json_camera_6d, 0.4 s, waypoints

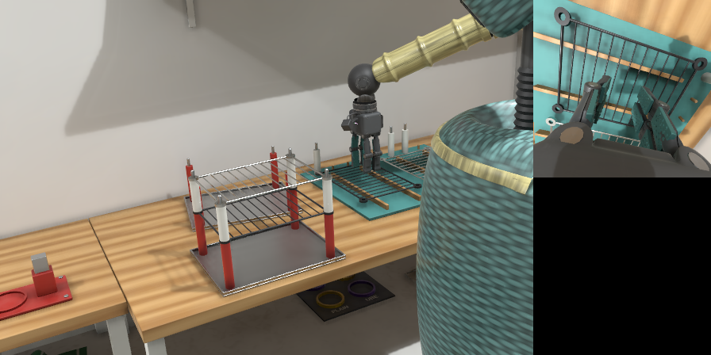R 275 -43 1649, 8 93 35, -40 -30 87, 47. Base. Camera 651, -8 -93 -36
{"arm": {"position": [0.275, -0.043, 1.649], "rotation": [-0.912, 0.208, -0.353, -0.403, -0.296, 0.866], "gripper": 0.047}, "base": [0.000, 0.000, 0.000]}

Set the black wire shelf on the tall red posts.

{"arm": {"position": [0.281, -0.004, 1.665], "rotation": [-0.912, 0.207, -0.353, -0.402, -0.298, 0.866], "gripper": 0.047}, "base": [0.000, 0.000, 0.000]}
